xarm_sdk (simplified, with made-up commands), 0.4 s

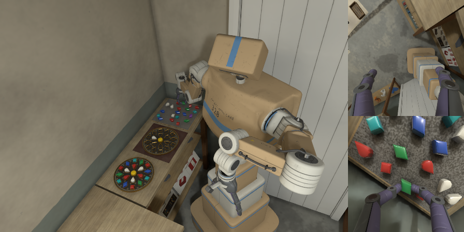R -78 -683 792, 0 0 -100, 93 -38 0, 17, tips 0 -17 145, 0 17 146. L 313 263 1110, 0 0 -100, 0 -100 0, 126, tips 0 75 146, 0 -74 147. Base. Camera 662 647 2001, -33 -68 -66, -84 52 -12
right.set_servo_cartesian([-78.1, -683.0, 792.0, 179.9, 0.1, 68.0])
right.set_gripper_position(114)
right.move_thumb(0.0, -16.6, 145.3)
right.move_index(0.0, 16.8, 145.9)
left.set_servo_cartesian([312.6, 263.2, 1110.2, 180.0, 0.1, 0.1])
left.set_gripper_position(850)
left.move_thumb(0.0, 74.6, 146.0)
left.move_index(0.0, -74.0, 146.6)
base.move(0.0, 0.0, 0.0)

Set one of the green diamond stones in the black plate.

right.set_servo_cartesian([-55.4, -667.5, 820.6, 180.1, 0.2, 58.6])
right.set_gripper_position(14)
right.move_thumb(0.0, -7.3, 141.5)
right.move_index(0.0, 1.0, 140.0)
left.set_servo_cartesian([312.6, 263.5, 1110.1, 179.9, 0.0, 0.1])
